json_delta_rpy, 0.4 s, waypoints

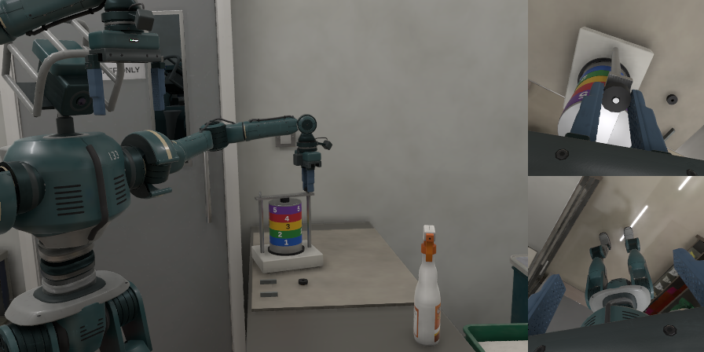R 408 -84 572, 0 0 -100, 0 -100 0, 110. L 208 725 261, 0 0 -100, 86 -51 0, 26. Base. Camera 1139 -602 601, -63 75 -18, 77 64 -3

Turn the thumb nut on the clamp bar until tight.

{"right": {"position": {"x": 0.1, "y": 0.3, "z": -0.8}}, "left": {"position": {"x": -0.1, "y": 0.4, "z": -0.6}, "rotation": {"roll": 0.0, "pitch": 0.5, "yaw": -52.2}, "grip": 0.20}}
